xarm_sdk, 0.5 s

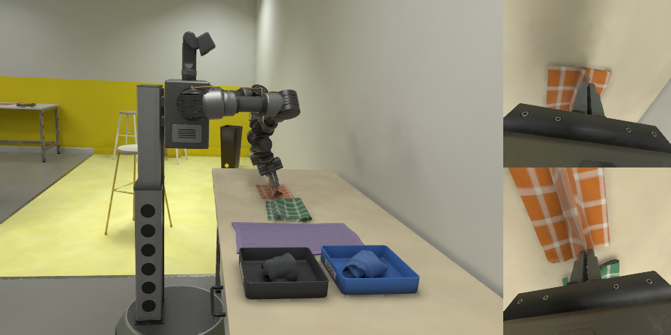R 463 7 889, 39 6 -92, 92 0 39, 4. L 460 215 890, 39 0 -92, 92 0 39, 3. Base. Camera 56 -1819 1385, 15 96 -22, 99 -14 5
right.set_servo_cartesian([463.1, 6.7, 889.1, 157.0, -2.9, 91.4])
right.set_gripper_position(32)
left.set_servo_cartesian([460.4, 215.0, 890.0, 156.8, -0.1, 89.8])
left.set_gripper_position(25)
base.move(0.0, 0.0, 0.0)

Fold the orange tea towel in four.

right.set_servo_cartesian([416.1, 7.2, 849.0, 150.1, -3.6, 91.8])
right.set_gripper_position(0)
left.set_servo_cartesian([411.8, 215.6, 848.1, 150.3, -0.5, 89.8])
left.set_gripper_position(0)
base.move(-0.1, 0.0, 0.0)
